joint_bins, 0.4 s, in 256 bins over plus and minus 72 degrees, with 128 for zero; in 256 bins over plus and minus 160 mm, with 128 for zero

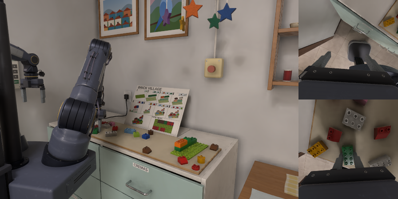R joints -24 48 -6 95 -20 45 31, 474 -54 28, 0 0 -100, 7 -100 0, 31. L joints -18 2 -15 111 -21 70 11, 358 260 212, 0 0 -100, 0 -100 0, 110. Torso joints 536. Base. Camera -544 -595 400, 96 21 -17, 21 -98 0

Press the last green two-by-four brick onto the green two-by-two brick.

129 122 128 130 128 131 126 0 128 128 128 128 128 128 128 255 128 128 128 128
